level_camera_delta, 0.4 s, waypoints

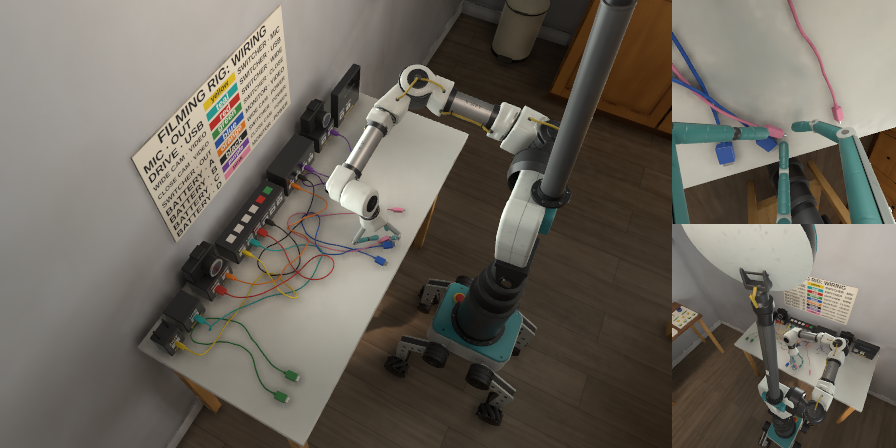R 163 1348 806, 33 93 18, 82 -37 44, 33, tips 0 -29 167, 17 10 199, -17 10 200. Base. Camera 1367, 0 85 53, 100 0 0

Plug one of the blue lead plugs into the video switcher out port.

R486505484500500500501t500500500i500500500m500500500 B500500500
